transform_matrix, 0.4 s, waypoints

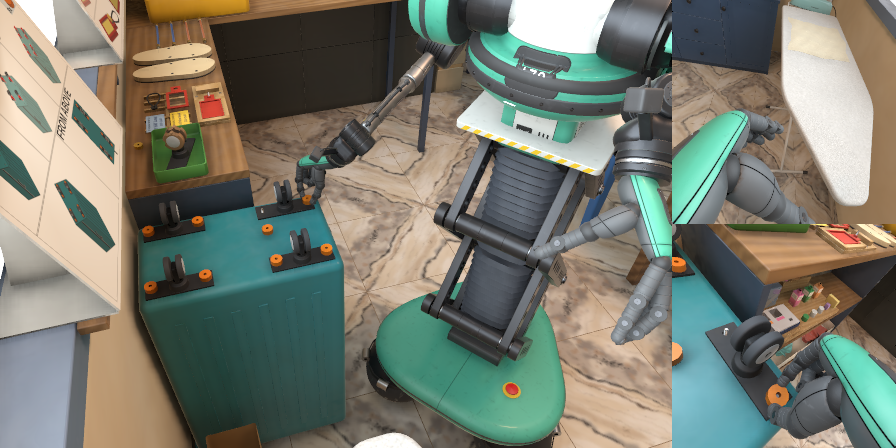R 197 -436 734, 26 -4 -97, -14 -99 0, 10, tips 13 28 124, 16 61 125, 6 44 72, -10 40 64, -21 39 58. L 482 211 1110, 59 -40 -70, -36 -91 21, 96, tips 15 12 123, 21 -106 124, 4 -106 125, -13 -107 122, -28 -104 102. Base. Camera 944 232 1568, -58 -45 -68, -60 80 -2
right matrix: 0.956 -0.142 0.256 0.197 -0.137 -0.990 -0.037 -0.436 0.258 0.000 -0.966 0.734; gripper: 0.010; thumb: 0.013 0.028 0.124; index: 0.016 0.061 0.125; middle: 0.006 0.044 0.072; ring: -0.010 0.040 0.064; little: -0.021 0.039 0.058
left matrix: 0.720 -0.364 0.590 0.482 -0.134 -0.908 -0.397 0.211 0.681 0.207 -0.703 1.110; gripper: 0.096; thumb: 0.015 0.012 0.123; index: 0.021 -0.106 0.124; middle: 0.004 -0.106 0.125; ring: -0.013 -0.107 0.122; little: -0.028 -0.104 0.102
base: 0.000 0.000 0.000

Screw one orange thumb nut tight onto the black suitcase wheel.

right matrix: 0.446 -0.887 0.115 0.198 -0.856 -0.461 -0.233 -0.437 0.260 0.005 -0.965 0.734; gripper: 0.000; thumb: 0.017 0.045 0.120; index: 0.018 0.050 0.121; middle: 0.006 0.044 0.068; ring: -0.010 0.040 0.060; little: -0.020 0.040 0.055
left matrix: 0.721 -0.364 0.589 0.483 -0.134 -0.908 -0.397 0.211 0.679 0.207 -0.704 1.110
